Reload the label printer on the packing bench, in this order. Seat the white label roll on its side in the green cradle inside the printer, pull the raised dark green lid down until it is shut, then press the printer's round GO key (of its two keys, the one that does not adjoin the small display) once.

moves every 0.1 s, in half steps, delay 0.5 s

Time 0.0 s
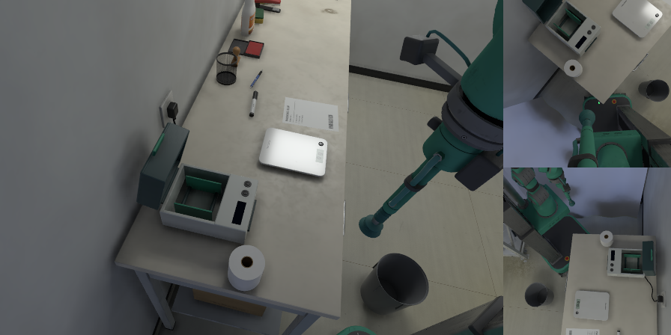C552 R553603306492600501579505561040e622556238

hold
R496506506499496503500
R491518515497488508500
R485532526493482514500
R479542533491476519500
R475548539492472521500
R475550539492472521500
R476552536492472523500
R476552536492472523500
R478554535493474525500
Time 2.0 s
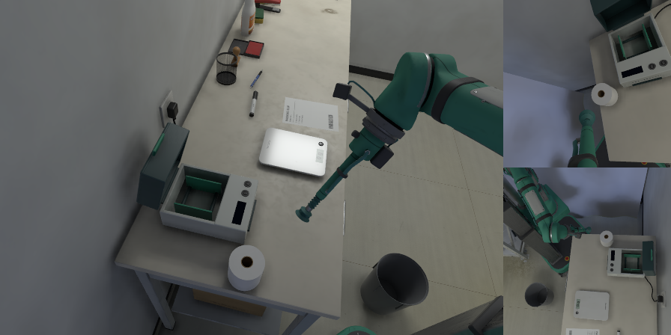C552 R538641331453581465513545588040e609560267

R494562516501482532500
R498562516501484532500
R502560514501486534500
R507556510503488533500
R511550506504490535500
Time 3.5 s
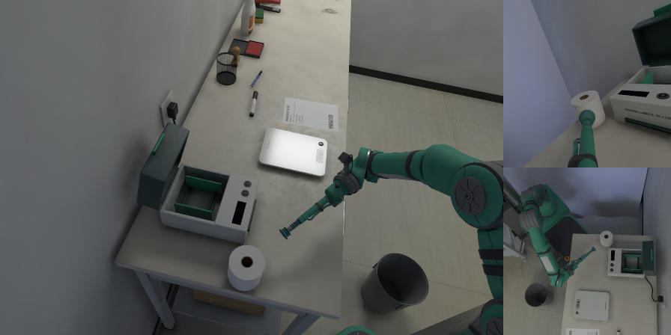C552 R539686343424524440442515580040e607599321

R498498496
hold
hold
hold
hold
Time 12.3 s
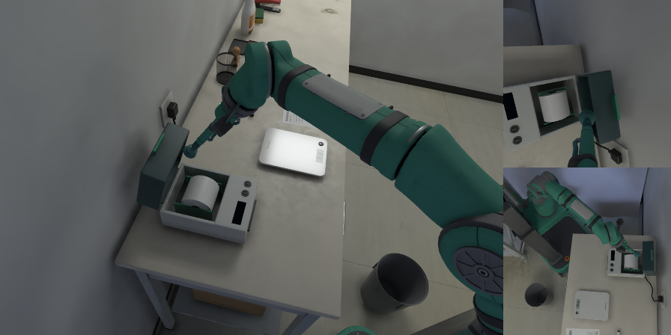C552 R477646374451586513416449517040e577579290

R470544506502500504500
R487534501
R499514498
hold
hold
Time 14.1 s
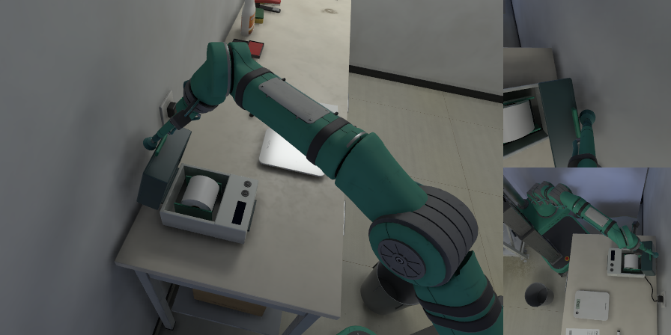C552 R457649378443581512420442516040e565593299

R575556483497500482500
R564560486497500488500
R548558490
R533548490
R519542494
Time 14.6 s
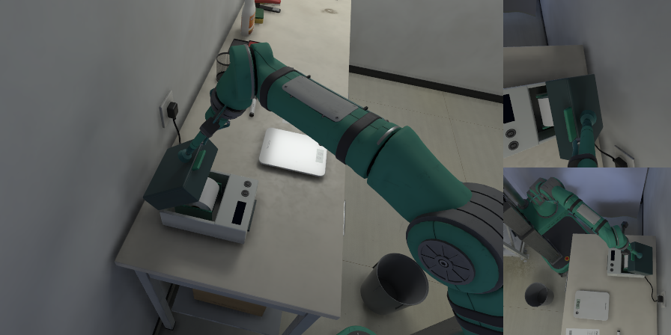C552 R476654374456589509413455518040e573585295

R507536497
R504532498
R503530497
R501528497
R501524497
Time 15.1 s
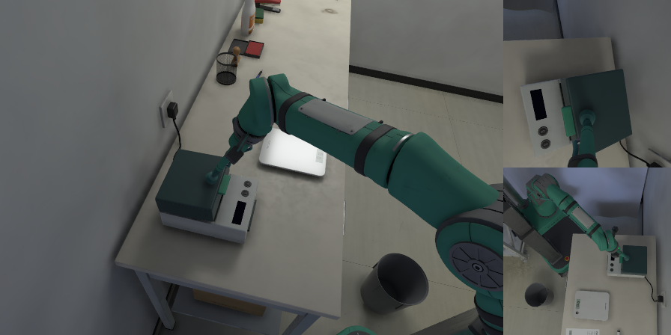C552 R492671371464593508409463519040e578580292

R503524497
hold
R505524496497498499500
hold
R505524496
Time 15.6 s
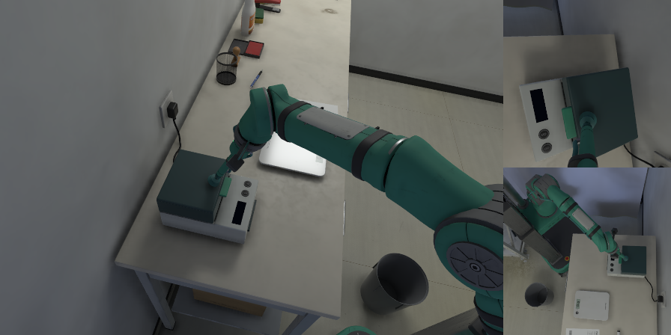C552 R492675371464593509409463518040e578581292

R505520496
R507502495
R512482497
R528458505
R546450515
R556468524
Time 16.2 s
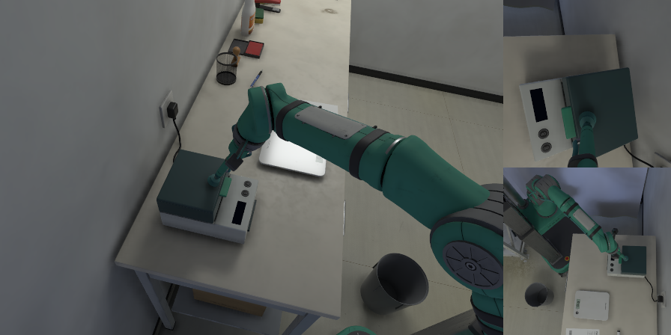C552 R492675371465593508409464518040e578581293

R561496531
R555524533
R546544532501500502500
R532556523
R517558515
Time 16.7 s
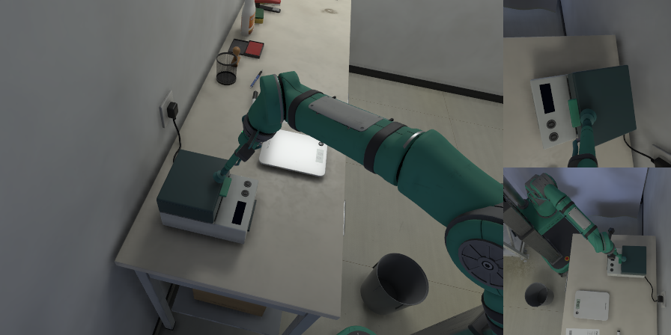C552 R498668373465593507409464518040e582578291

R507550506
R502538504
R500528500
R501522497
R500516496
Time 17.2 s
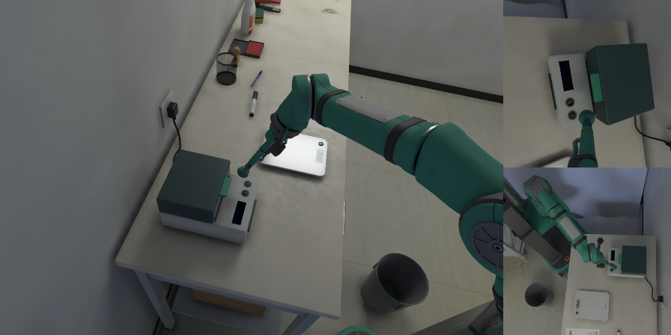C552 R512676381463593507409463518040e587579296

R499514498
R501510497
hold
hold
R503480497
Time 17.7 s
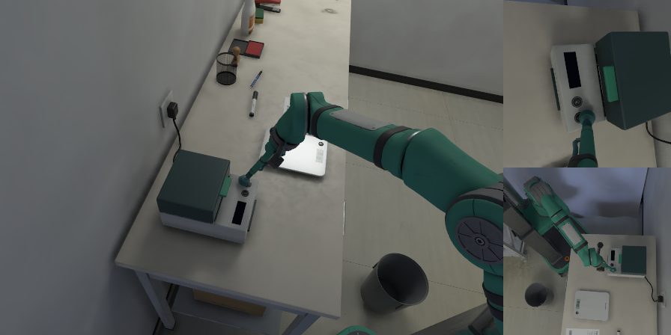C552 R513687383463593507409463518040e586582299

R505456496
R513430495
R525416494
R531418491
R529432492
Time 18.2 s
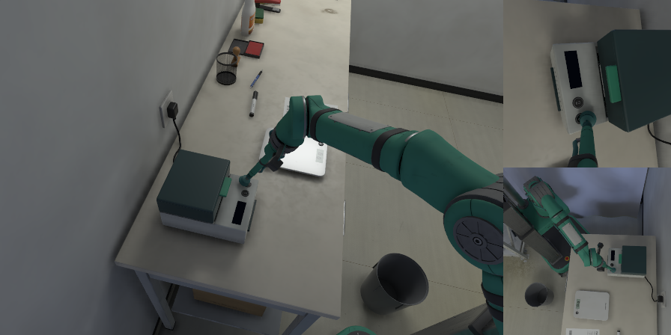C552 R513688383463593508409463518040e586583299

R521448493
R516464496
R507482497
hold
hold
